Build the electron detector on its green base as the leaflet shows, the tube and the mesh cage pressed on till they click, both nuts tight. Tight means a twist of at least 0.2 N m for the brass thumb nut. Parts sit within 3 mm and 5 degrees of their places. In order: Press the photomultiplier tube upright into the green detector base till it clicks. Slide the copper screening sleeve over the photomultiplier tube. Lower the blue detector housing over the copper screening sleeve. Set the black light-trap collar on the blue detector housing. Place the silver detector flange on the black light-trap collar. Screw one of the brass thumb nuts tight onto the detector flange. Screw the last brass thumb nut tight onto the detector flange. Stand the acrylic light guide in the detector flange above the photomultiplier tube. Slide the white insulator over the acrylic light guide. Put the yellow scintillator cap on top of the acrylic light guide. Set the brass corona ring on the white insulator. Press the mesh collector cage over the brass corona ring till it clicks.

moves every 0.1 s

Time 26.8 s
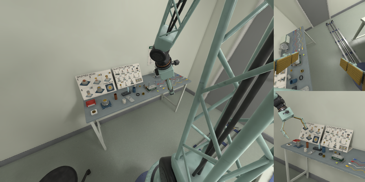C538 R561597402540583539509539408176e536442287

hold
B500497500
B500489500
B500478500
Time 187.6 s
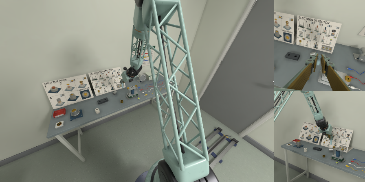C538 R462633470457570557580501560016e513475361

R552486515500511499500
R551488514500510499500
R545495513500508499500
R537501511500505499500
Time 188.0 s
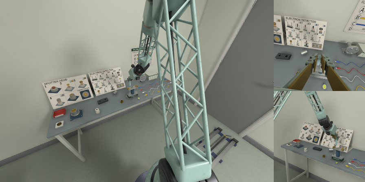C538 R481629475464571561586501550016e522471359

R524509508501503499500
R511512504
R503509502
R501504501500501499500
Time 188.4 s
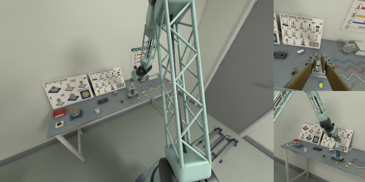C538 R486633476465570562587500549016e524474362

hold
hold
hold
R500502500
R499504500
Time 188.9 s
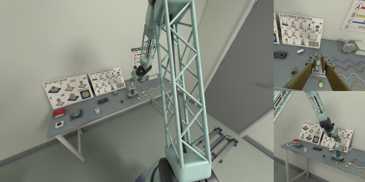C538 R486633476466571562587500548016e524474362

R499505500
R500505500
R501505500
R500506500
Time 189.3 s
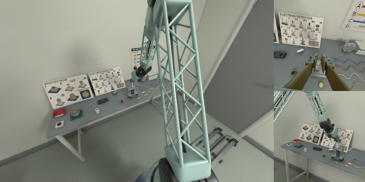C538 R486636476466571562587500548016e524475364

R500506500
R500505500
R500505500
R500505500
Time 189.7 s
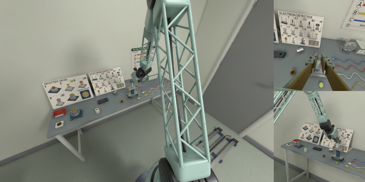C538 R486638476466571562587500549016e524476365

R500506500
R500505500
R500506500
R500505500
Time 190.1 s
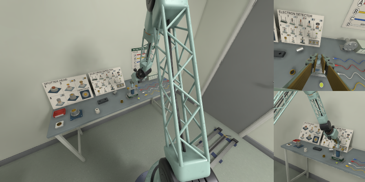C538 R486640476466571562587500549016e523477367

R500503500
hold
R500501500
hold
R500501500500500500510
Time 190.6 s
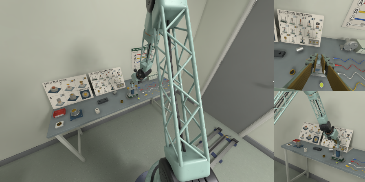C538 R486641476466571562587500549016e523478367

hold
hold
hold
hold
hold
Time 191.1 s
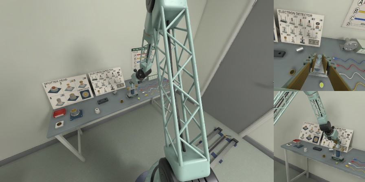C538 R486641476466571562587500549027e523478367

R503493494
R506486486
R504479475
R497481468499498500529
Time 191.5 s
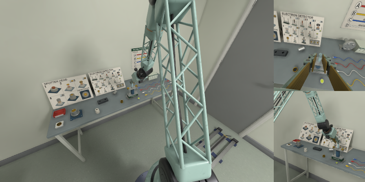C538 R487635469465570562587500549027e525473361

R482490461499495499500
R469499458499493499500
R458509460499490499500
R456513462498488500500
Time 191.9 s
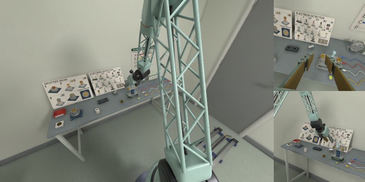C538 R474635453461571558582498558056e520468354

R454517465498487500500
R453519466498487500500
R453519466498487500500
R453519467498487500500
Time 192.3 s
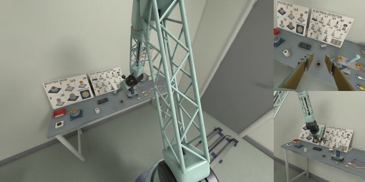C538 R456642439453573550571498570056e510471355

R453520467498487500500
R452520466498487501500
R453518466498487501500
R453519467499487500500
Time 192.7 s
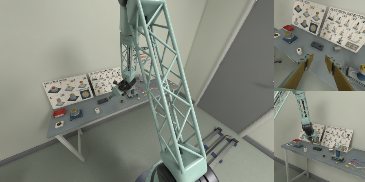C538 R437650425446574541559498581056e499475357

R453519467499486500500
R453520467498487501500
R453522469498487501500
R453524472498488500500
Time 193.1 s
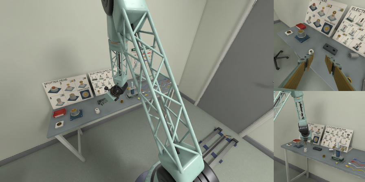C538 R417658412441575530544499590056e486481358

R456528478499491500500
R462528485499494501500
R473525494
R484518499
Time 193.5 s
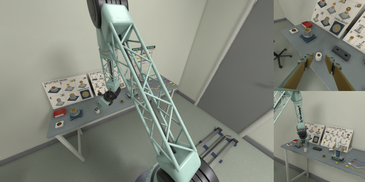C538 R404669407439575525538500593056e473490361

R493509501500499501500
hold
R500500500
hold
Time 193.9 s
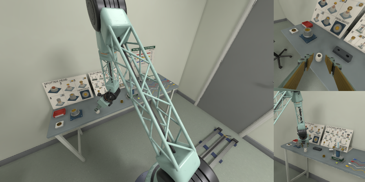C538 R403670407439575525537500593056e471493363

R499501500
R496507502
R491513503
R487520505
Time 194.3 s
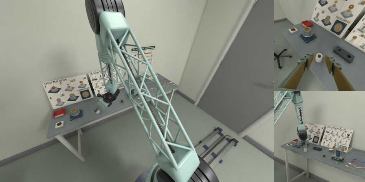C538 R400674408439575524537500593056e469495364

R486522506
R488519506
R492514503
R496506501
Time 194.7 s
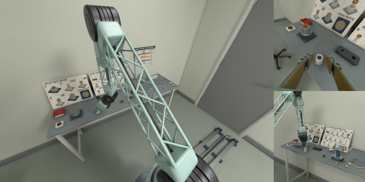C538 R396681410439575524537500593056e463502368

hold
hold
R500500500500500500460
R499500500500500500460
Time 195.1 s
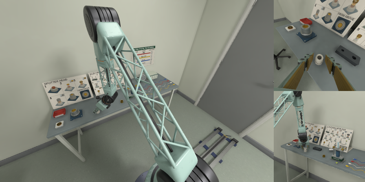C538 R396681410439575525537500593055e463503368

R500500500500500500460
R500500500500500500460
R500500500500500500463
hold
hold
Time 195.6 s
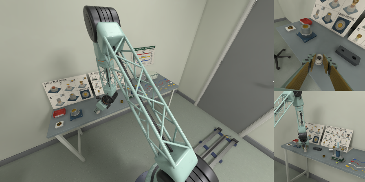C538 R395681410439575525537500593033e463503368

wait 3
R504491499
R509482500
R519471505500501500500
R526467513500502500500
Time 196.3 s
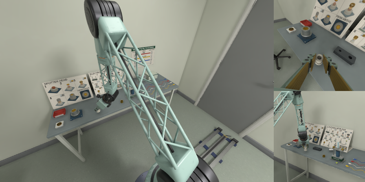C538 R399675411439575526538499593033e468497365

R534467520499504500500
R538469526499506500500
R539473530500508500500
R540474532500509500500
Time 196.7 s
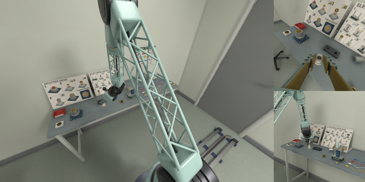C538 R414662420440575529545500589033e483486363

R540476533500510500500
R540476533500509499500
R540475532501509499500
R540476532501510499500
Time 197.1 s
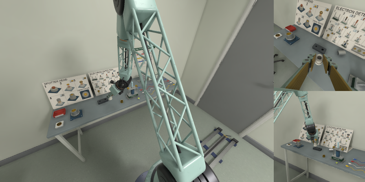C538 R431652434444575536555501583033e496479361

R540476532501510499500
R540476532501510499500
R540476532501510499500
R539475533501510499500
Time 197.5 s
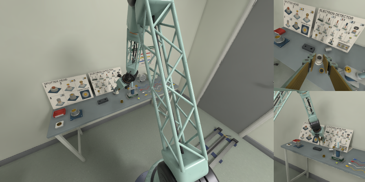C538 R448642447450575543566501575033e508474358

R539475533500509499500
R540475533500509499500
R540475533501510499500
R540476532501510499500
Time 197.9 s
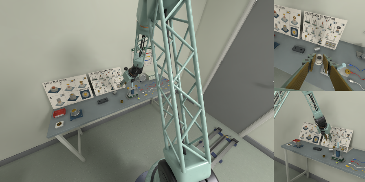C538 R464632460456575549575501567033e517470355

R540476532501509499500
R539477532501508500500
R535485529501506500500
R529494525
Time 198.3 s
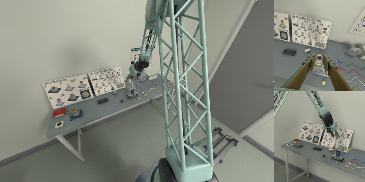C538 R481623473461575553581501559033e525468354

R518504516
R508509508
R502507503
hold
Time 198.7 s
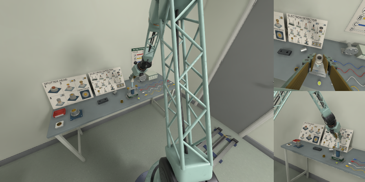C538 R486626477461575554582501558033e527470358

hold
hold
R500503499
R500505499500501500500
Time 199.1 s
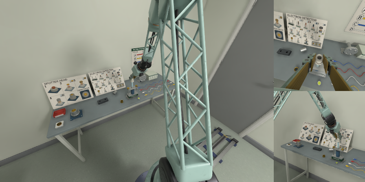C538 R486626477462575554582500558033e527470358

R500506500
R500505500
R500505500
R500505500
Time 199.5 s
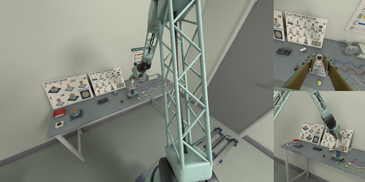C538 R486628477462575554582500557033e527471360

hold
hold
hold
R500506500
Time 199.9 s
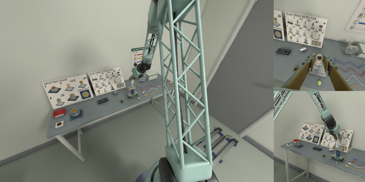C538 R486629477462575554582500557033e527472360

R500513500
R500520500
R500522500
R500523500
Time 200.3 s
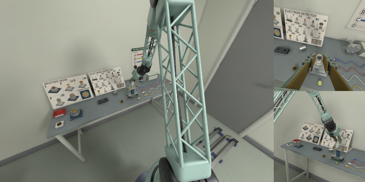C538 R486636477462575554582500557033e526476365

R500522500
R500518499
R500512500
R500506500
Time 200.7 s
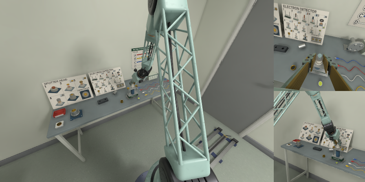C538 R486644477462575555582500557033e525480370

hold
hold
R500501499500500500510
R500501499500500500509
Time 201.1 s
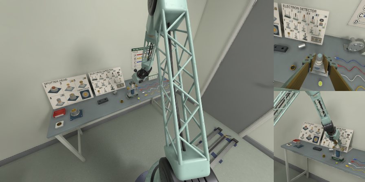C538 R486644477462575555582500557033e525480370

hold
hold
hold
hold
R503494496
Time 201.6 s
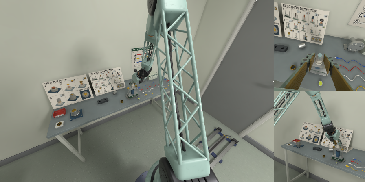C538 R486644477462575555582500557042e525480370

R507488491
R512486485
R515492482500500500505
R521508480
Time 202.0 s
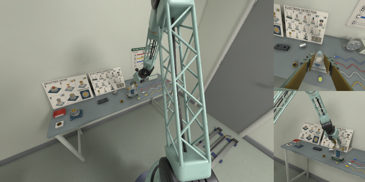C538 R490640471462575555582500557042e528475365

R525522479
R526535480
R525540481499500500500
R524543483
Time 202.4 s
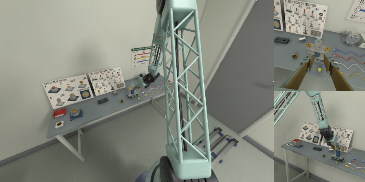C538 R501652463462574555582500557043e534480371

R522544485
R518542487
R512539491
R506529495
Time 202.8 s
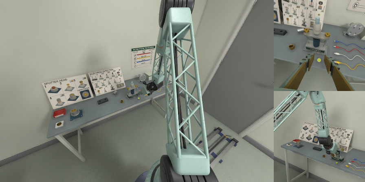C538 R508670457462574555582500557047e540492383

R503519498
R501509499
hold
hold
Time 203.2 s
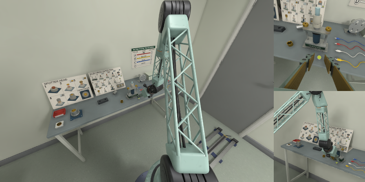C538 R509675457462575555582500557047e541496387

hold
R498507504
R495514508
R492521512
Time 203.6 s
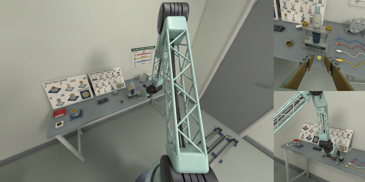C538 R508678459462575554582500557047e540498389

R492522512
R493519510
R495513507
R497505503
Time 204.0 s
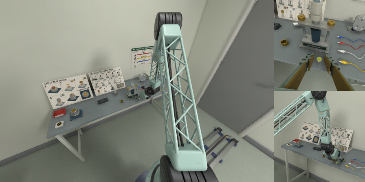C538 R505685463462575554582500557047e537506395

R499502501
hold
R500500500500501499460
R500500500500500499460
